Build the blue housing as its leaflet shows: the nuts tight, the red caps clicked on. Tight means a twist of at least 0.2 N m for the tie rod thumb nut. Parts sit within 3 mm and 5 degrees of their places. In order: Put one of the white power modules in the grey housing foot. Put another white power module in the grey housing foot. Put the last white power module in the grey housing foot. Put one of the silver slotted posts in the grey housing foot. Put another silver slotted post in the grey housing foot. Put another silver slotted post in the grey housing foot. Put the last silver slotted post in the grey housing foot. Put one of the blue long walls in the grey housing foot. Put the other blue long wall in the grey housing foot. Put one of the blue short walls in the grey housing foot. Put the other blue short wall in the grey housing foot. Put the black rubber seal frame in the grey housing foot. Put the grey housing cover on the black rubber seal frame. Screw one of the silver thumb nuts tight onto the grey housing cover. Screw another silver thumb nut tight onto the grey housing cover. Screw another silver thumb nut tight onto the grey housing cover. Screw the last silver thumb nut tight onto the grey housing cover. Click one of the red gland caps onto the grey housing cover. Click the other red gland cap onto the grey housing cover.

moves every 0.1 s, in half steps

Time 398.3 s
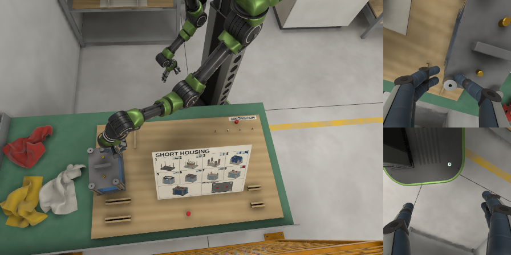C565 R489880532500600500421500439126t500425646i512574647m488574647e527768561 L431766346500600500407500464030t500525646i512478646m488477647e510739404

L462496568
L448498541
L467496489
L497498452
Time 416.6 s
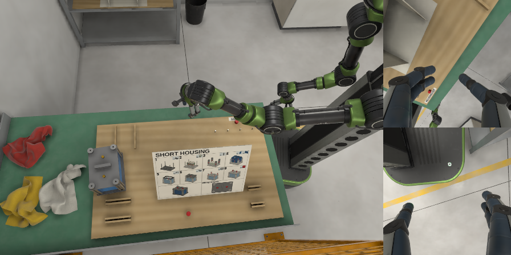C565 R688880467500600500401500515126t500425646i512574647m488574647e736768459 L512739384500600500448500585045t500531645i512470647m488469646e598722363

B496519490
B497512494
hold
hold
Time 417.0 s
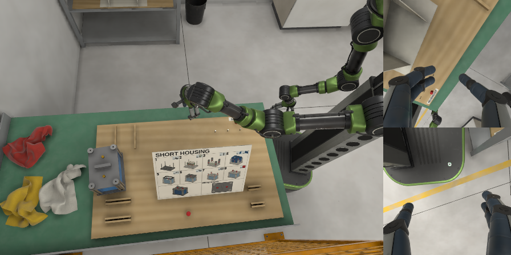C565 R690880462500600500402500517126t500425646i512574647m488574647e737768453 L512739383500600500450500586045t500531645i512470647m488469646e598722360

hold
hold
hold
hold
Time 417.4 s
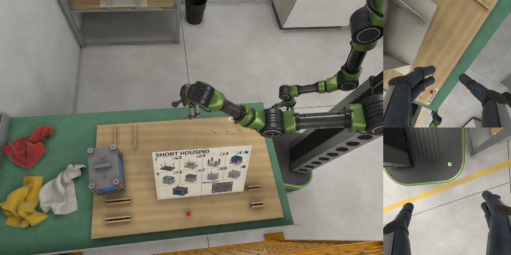C565 R690880462500600500402500517126t500425646i512574647m488574647e737768453 L512739383500600500450500586045t500531645i512470647m488469646e598722360

L500488466500490500500
L499478434500482500500
L495468400500472500500
L496464382500468500500
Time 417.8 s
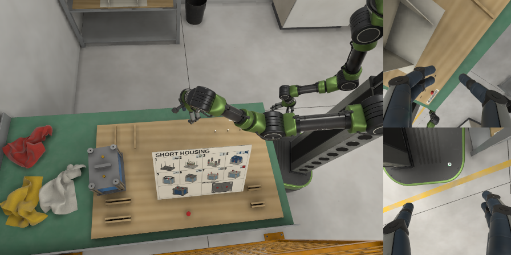C565 R690880462500600500402500517126t500425646i512574647m488574647e737768453 L512736374500600500442500582045t500531645i512470647m488469646e598722355

L496462374500464500500
L498464372500464500500
L500468374500464500500
L504476374500462500500
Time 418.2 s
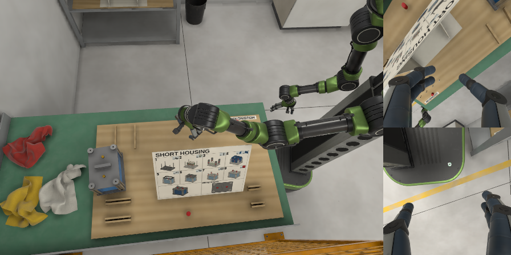C565 R690880462500600500402500517126t500425646i512574647m488574647e737768453 L511730352501600500426500568045t500531645i512470647m488469646e597720345

L506486372500462500500
L510498372500462502500
L510518374500462502500
L512540380498462500500
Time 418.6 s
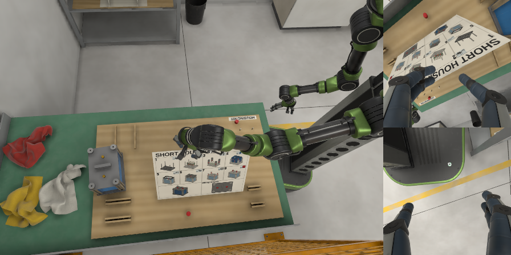C565 R690880462500600500402500517126t500425646i512574647m488574647e737768453 L512730330500600501413499549045t500531645i512470647m488469646e599721335

L511562388498464500500
L509574396498466500500
L509582404500466500500
L509586406500466500500
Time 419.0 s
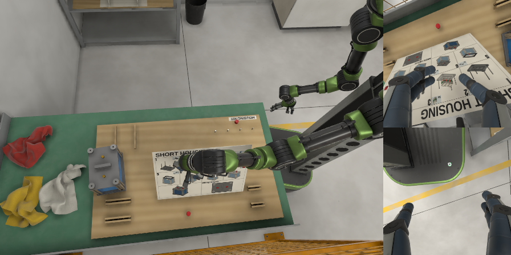C565 R690880462500600500402500517126t500425646i512574647m488574647e737768453 L513742311500600501404500530045t500531645i512470647m488469646e603726327

L509590410498466502500
L509592412498468502500
L509594414498468502500
L509594414498470500500
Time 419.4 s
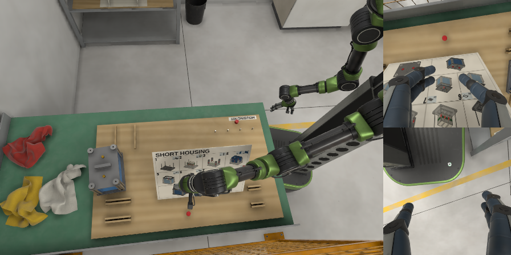C565 R690880462500600500402500517126t500425646i512574647m488574647e737768453 L514758295500600501401500510045t500531645i512470647m488469646e608731322

L509596416498470500500
L509594422498472500500
L507590434498476502500
L507584450500480502500
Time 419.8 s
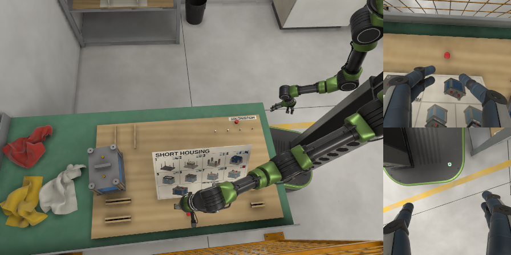C565 R690880462500600500402500517126t500425646i512574647m488574647e737768453 L515775281501600500400501493045t500531645i512470647m488469646e610732318

L504574470
L504562488
L502542498
L502524502
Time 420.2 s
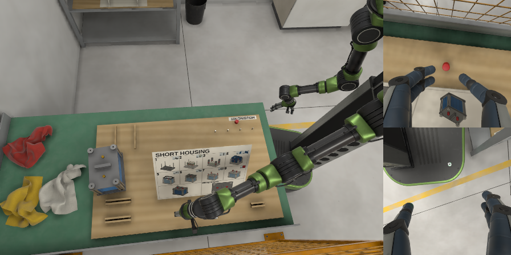C565 R690880462500600500402500517126t500425646i512574647m488574647e737768453 L515787277500600501401500488045t500531645i512470647m488469646e611732317

L502510502
hold
hold
hold
hold
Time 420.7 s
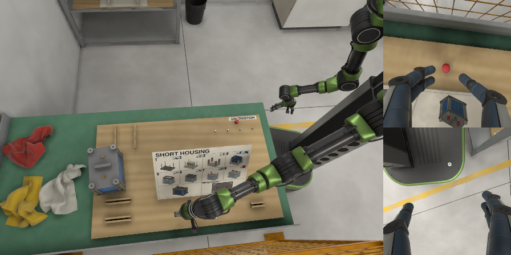C565 R690880462500600500402500517126t500425646i512574647m488574647e737768453 L515788277500600500401500488045t500531645i512470647m488469646e611732317

hold
hold
L502496504
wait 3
L504510504t500497500i500504500m500504500
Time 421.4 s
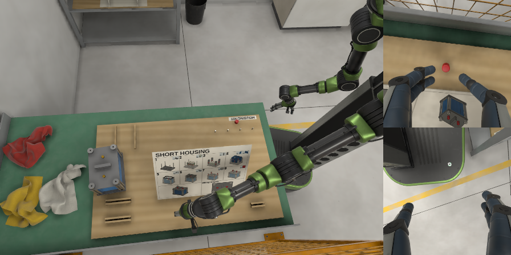C565 R690880462500600500402500517126t500425646i512574647m488574647e737768453 L515788278500600500401500488044t500531645i512470647m488470646e611732317

L502526504t500496500i500505500
L502540504t500496500i500505500m500504500
L502544504t500496500i500505500m500504500
L502538502t500496500i500505500m500504500
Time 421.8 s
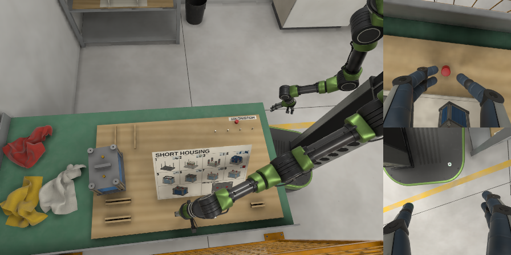C565 R690880462500600500402500517126t500425646i512574647m488574647e737768453 L515795278500600501401500488034t500526645i512476646m488475646e611732317

L504530502t500496500i500505500m500504500
L502520502t500496500i500505500m500504500
L502512502t500496500i500505500m500504500
L502506502t500496500i500505500m500504500
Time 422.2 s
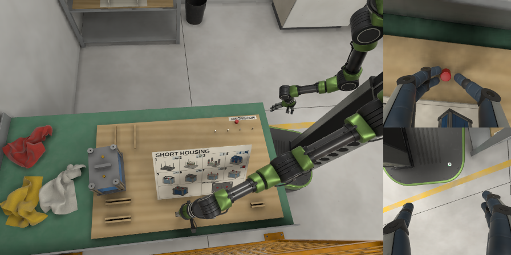C565 R690880462500600500402500517126t500425646i512574647m488574647e737768453 L515799278500600501401500488024t500521645i512482646m488479646e610731317

Lt500496500i500505500m500504500
Lt500496500i500505500m500504500
Lt500496500i500505500m500504500
Lt500496500i500505500m500504500
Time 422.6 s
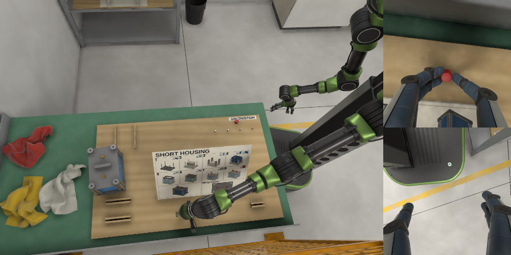C565 R690880462500600500402500517126t500425646i512574647m488574647e737768453 L515799278500600500401500488015t500517645i512487647m488484646e610731317

Lt500501501i500501500m500504501
Lm500504500
Lt500499500i500502499m500500499
Lt500495498i500504499m500501499
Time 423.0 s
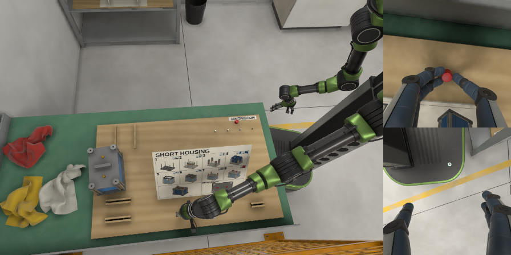C565 R690880462500600500402500517126t500425646i512574647m488574647e737768453 L515799278500600500401500488014t500518646i512487647m488486646e610731317

Lt500492497i500506498m500502499
Lm500503499
Lm500504499
hold
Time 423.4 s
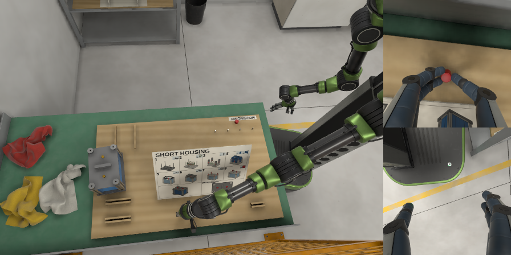C565 R690880462500600500402500517126t500425646i512574647m488574647e737768453 L515799278500600500401500488012t500516645i512488647m488485646e610731317

L504492502
L504462504498500500500i500506498m500505498
L502426510498502500500
L502396528500512500500
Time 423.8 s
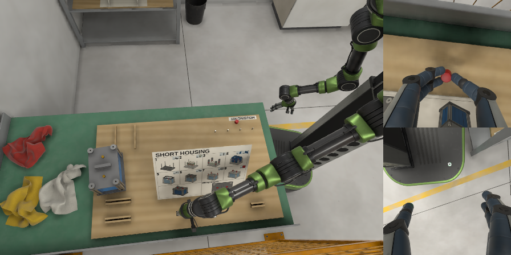C565 R690880462500600500402500517126t500425646i512574647m488574647e737768453 L515792279500600500401500489011t500516645i512488647m488486646e611733317

L503384550500520500500t500493498i500506498
L503384568500528500500i500507497m500505498
L503386580500534500500
L501390584500536498500t500493497
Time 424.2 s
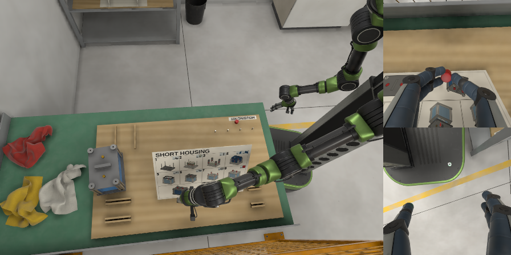C565 R690880462500600500402500517126t500425646i512574647m488574647e737768453 L515773290499600499400499505011t500515645i512488646m488486646e612736321

L503392588500538498500
L501392588502538498500
L503390590502538498500
L501390590502538500500
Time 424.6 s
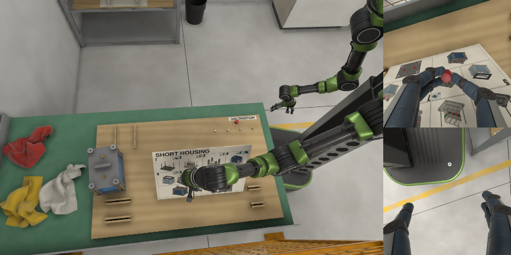C565 R690880462500600500402500517126t500425646i512574647m488574647e737768453 L515755305500600500404500527011t500515645i512488646m488486646e608733325

L503392590500538500500
L501394590500538500500
L503394592500538498500
L501400596502540498500
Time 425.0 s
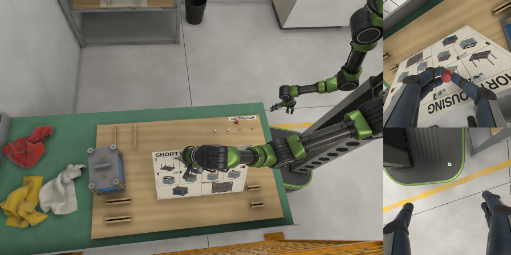C565 R690880462500600500402500517126t500425646i512574647m488574647e737768453 L515737320500600499412500548011t500515645i512488646m488486646e603727330

L503408604502540498500
L501432614500542498500
L500456626500540498500
L500482634500540500500
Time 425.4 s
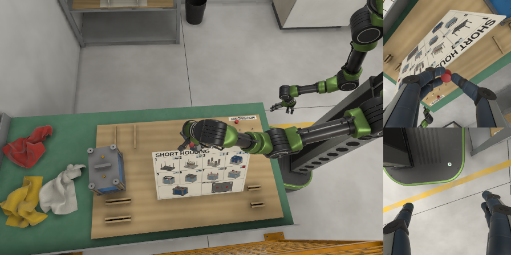C565 R690880462500600500402500517126t500425646i512574647m488574647e737768453 L515726340500600499427501568011t500515645i512488646m488486646e598720337

L502496636502538500500
L504506636502538500500
L506510632502536500500
L506512622502532500500
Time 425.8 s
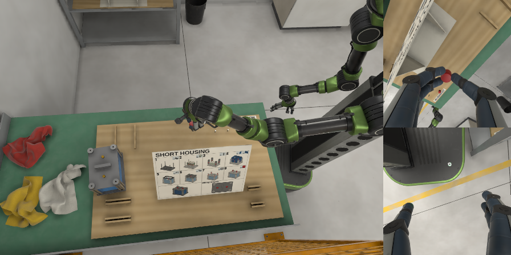C565 R690880462500600500402500517126t500425646i512574647m488574647e737768453 L515727363500600500444500583011t500515645i512488646m488486646e597719348

L507512608500528500500
L507510590500524500500
L507506572500518502500
L505502544502512502500
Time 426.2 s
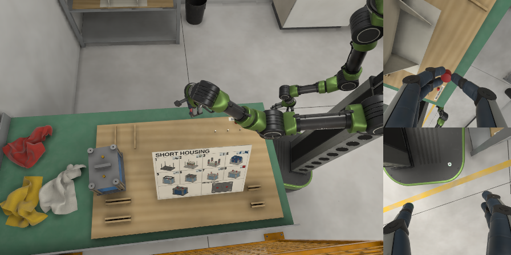C565 R690880462500600500402500517126t500425646i512574647m488574647e737768453 L516729378500600500455501589011t500515645i512488646m488486646e596719357

L504500520
hold
hold
hold
hold
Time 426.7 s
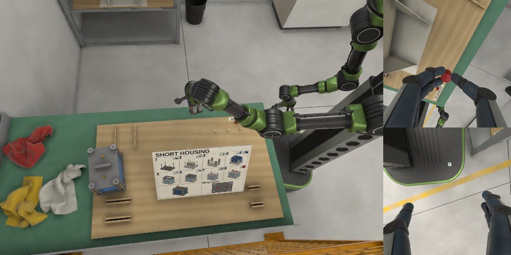C565 R690880462500600500402500517126t500425646i512574647m488574647e737768453 L516729380500600500457500590011t500515645i512488646m488486646e597719358

hold
L502500498
hold
hold
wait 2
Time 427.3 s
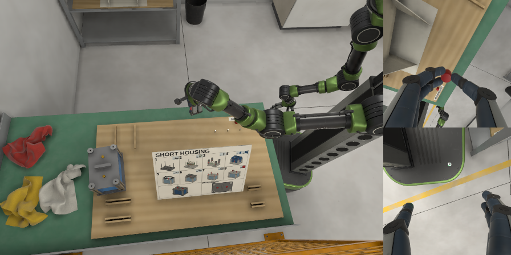C565 R690880462500600500402500517126t500425646i512574647m488574647e737768453 L516729380500600500457499590011t500515645i512488646m488486646e597719358

B501495503
B503487508
B505477514
B507468520
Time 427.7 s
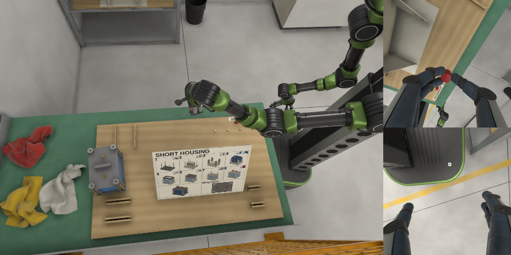C565 R688880467500600500401500515126t500425646i512574647m488574647e736768458 L516729380500600501454499589011t500515645i512488646m488486646e597719360

B509459525
B511451529
B513444533
B515439537
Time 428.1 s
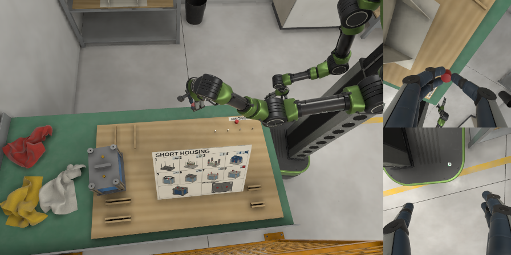C565 R681880487500600500400500506126t500425646i512574647m488574647e730768480 L517729385500600500447499585011t500515645i512488646m488486646e600719371

B516436540
B516433542
B517431543
B517431543
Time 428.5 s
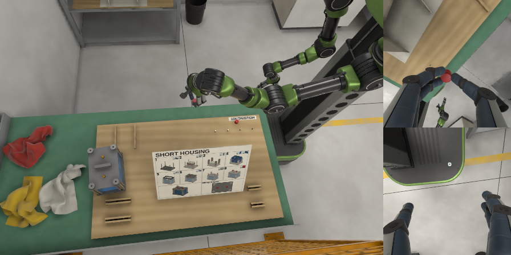C565 R668880512500600500400500493126t500425646i512574647m488574647e717768511 L518729391500600500437499577011t500515645i512488646m488486646e602719387

B517432541
B516435540
B515439538
B513444534
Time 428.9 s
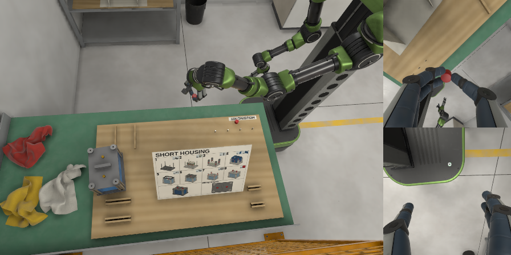C565 R653880534500600500402500482126t500425646i512574647m488574647e702768539 L518729397500600500428500570011t500515645i512488646m488486646e602719402

B511451530
Lt500493498i500506498m500506498 B509458526
B508466521
B506475515
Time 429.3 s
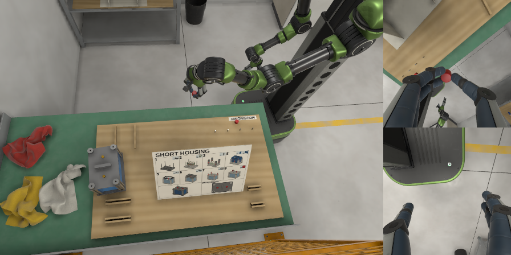C565 R643880547500600500403500475126t500425646i512574647m488574647e690768557 L518729400500600500423500564011t500515645i512488647m488486646e601719412

B503485509
B501494504
B504496504
B511492508
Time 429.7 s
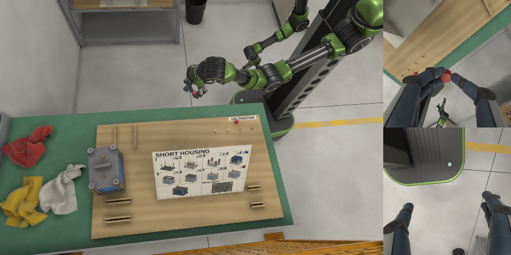C565 R640880549500600500404500473126t500425646i512574647m488574647e687768561 L518729399499600500422499563011t500515645i512488647m488486646e601719414

B520486514
B528480520
B534475525
B540470529
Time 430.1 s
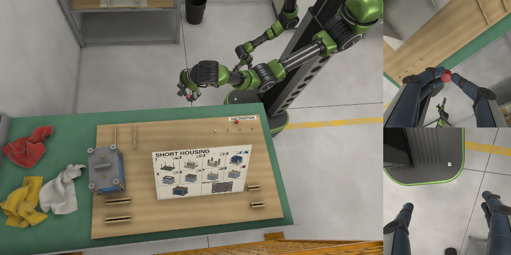C565 R622880551500600500406500467126t500425646i512574647m488574647e671768565 L510729395500600500419500558011t500515645i512488647m488486646e593719415

B546467532
B551465536
B554463539
B557460541
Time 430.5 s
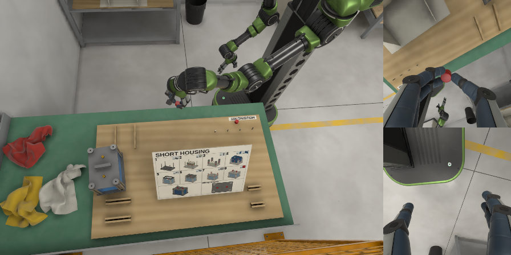C565 R593880552500600500410500457126t500425646i512574647m488574647e641768571 L498729384499600500413499549011t500515645i512488647m488486646e579719413

B558459542
B558459542
B557460541
B556461540
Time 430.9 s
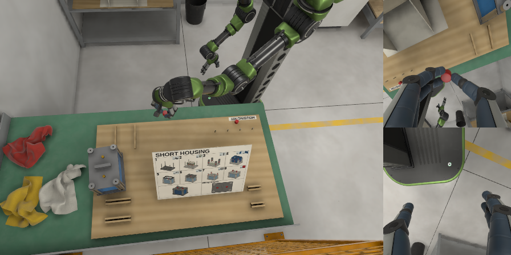C565 R559880550500600500416500447126t500425646i512574647m488574647e604768575 L485729372500600500407500538011t500515645i512488647m488486646e562719411

B552464537
B548466534
B542470531
B536474527
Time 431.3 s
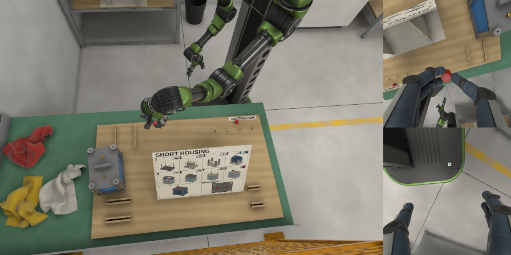C565 R532880545500600500421500438126t500425646i512574647m488574647e574768574 L476730361500600500404500529011t500515645i512488647m488486646e549719406

B529479522
B523483516
B515489511
B507495505
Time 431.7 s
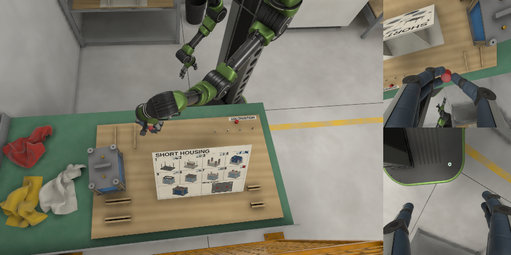C565 R521880542500600500424500435126t500425646i512574647m488574647e558768573 L473730356500600500403500524011t500515645i512488647m488486646e542719404

B504496503
B508492507
B516486514
B524479520
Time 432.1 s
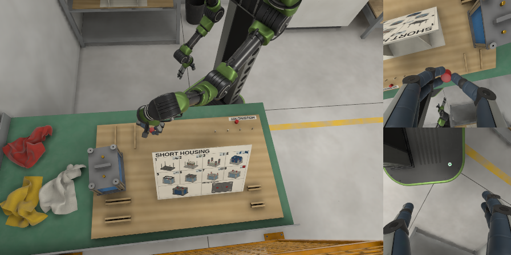C565 R515880541499600500426500433126t500425646i512574647m488574647e552768572 L473729353499600500402499522011t500515645i512488647m488486646e540719403

B532473526
B538468531
B543464536
B547461539
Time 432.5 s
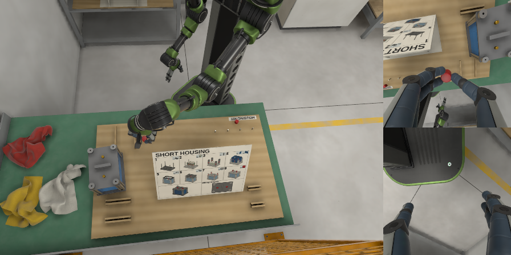C565 R491880533500600500432500426126t500425646i512574647m488574647e528768569 L467729342500600500401500512011t500515645i512488647m488486646e530719400

B550458542
B553456544
B554455546
B555455545
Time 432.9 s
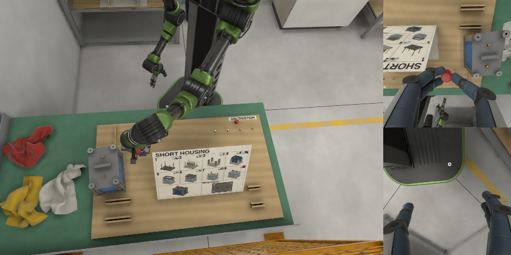C565 R461880521500600500443500418126t500425646i512574647m488574647e493768561 L462729328500600500400500499011t500515645i512488647m488486646e518719393

B553456544
B551458542
B547461540
B543464536
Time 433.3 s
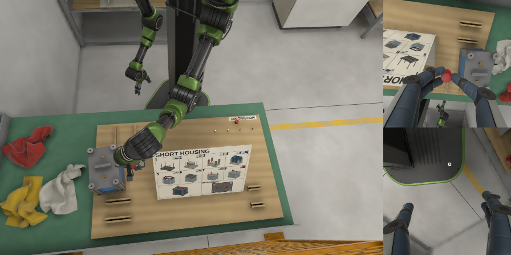C565 R434880505500600500453500412126t500425646i512574647m488574647e461768549 L458729314500600500401500487011t500515645i512488647m488486646e506719385

B537469531
B531474526
B524480520
B516485514
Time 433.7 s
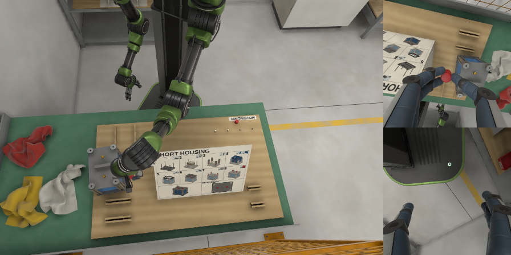C565 R421880495500600500459500409126t500425646i512574647m488574647e442768539 L457729306500600500402500481011t500515645i512488647m488486646e499719379

B508492507
hold
hold
hold
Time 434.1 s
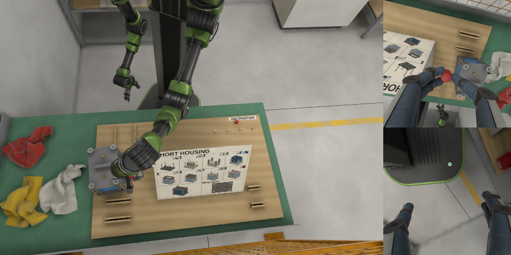C565 R419880494500600500460500408126t500425646i512574647m488574647e438768537 L458729305499600500402499479011t500515645i512488647m488486646e498719378

hold
hold
hold
hold
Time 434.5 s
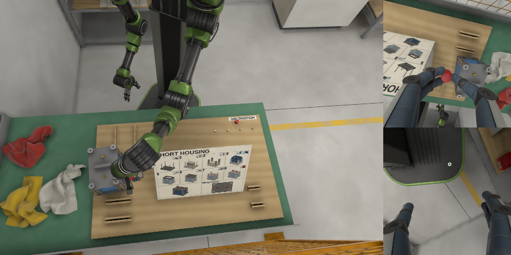C565 R419880493500600500460500408126t500425646i512574647m488574647e438768537 L457729305500600500402500479011t500515645i512488647m488486646e498719378

hold
hold
hold
hold
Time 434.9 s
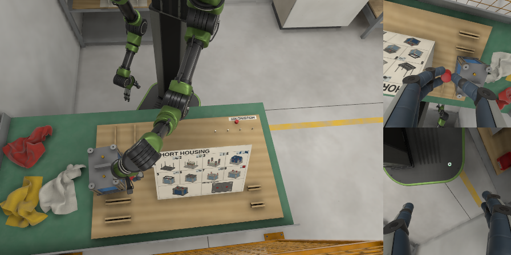C565 R419880493500600500460500408126t500425646i512574647m488574647e438768537 L458729305500600500402500479011t500515645i512488647m488486646e498719378

L467514509
L435530519
L404548528500502500500
L390554531
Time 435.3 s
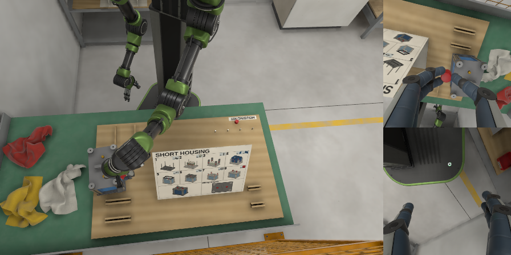C565 R419880493500600500460500408126t500425646i512574647m488574647e438768537 L447735307500600500402500480011t500515645i512488647m488486646e494720380

L384560532
L386562532500502500500
L400562529
L417562525
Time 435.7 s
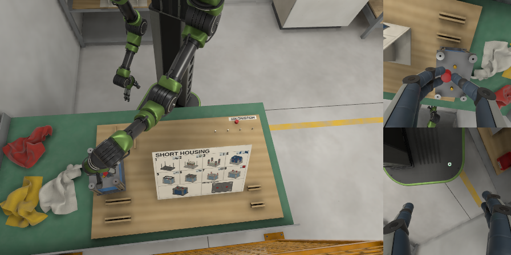C565 R419880493500600500460500408126t500425646i512574647m488574647e438768537 L427746312500600501402500481011t500515645i512488647m488486646e485722385

L442560517
L466556512
L485542505
L497528503
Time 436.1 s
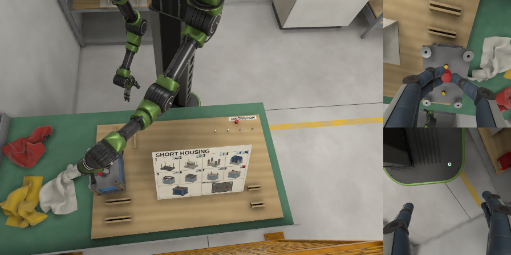C565 R419880493500600500460500408126t500425646i512574647m488574647e438768537 L421755314500600500402500481011t500515645i512488647m488486646e482723388

L500514502
L503508503
hold
L502502502
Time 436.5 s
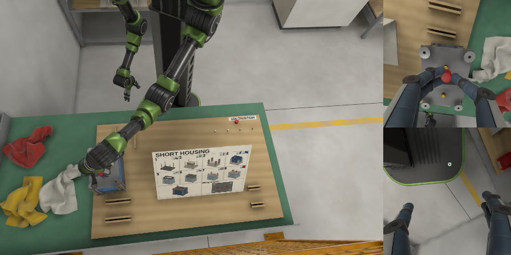C565 R419880493500600500460500408126t500425646i512574647m488574647e438768537 L421757314500600500402500481011t500515645i512488647m488486646e482725389

hold
hold
hold
L502510502498500498500t500491497i500509497m500508497
L502522502495500497500t500483492i500515494m500514494
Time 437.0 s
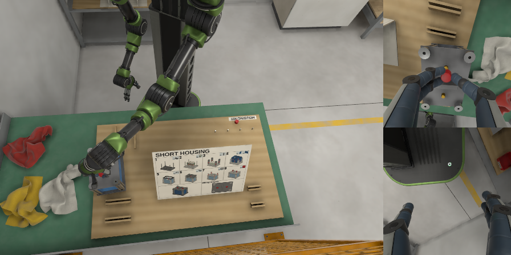C565 R419880493500600500460500408126t500425646i512574647m488574647e438768537 L421757314500600500402500481011t500515645i512488647m488486646e482725389

L502530502t500477488i500520491m500519491
L500528502497500497500t500477488m500519491
L500524502
L501520504
